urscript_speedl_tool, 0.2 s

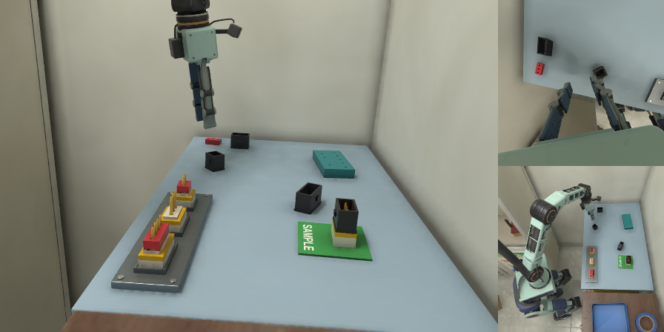R -87 193 915, 12 99 12, 39 7 -92, 45. Base. Camera 301, 1 32 95, 100 -4 0

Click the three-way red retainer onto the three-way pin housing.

speedl(in_tool([0.116, -0.227, 0.043, 0.13, 0.01, -1.17]), a=5)
rq_move(172)
set_base([0.000, 0.000, 0.00])
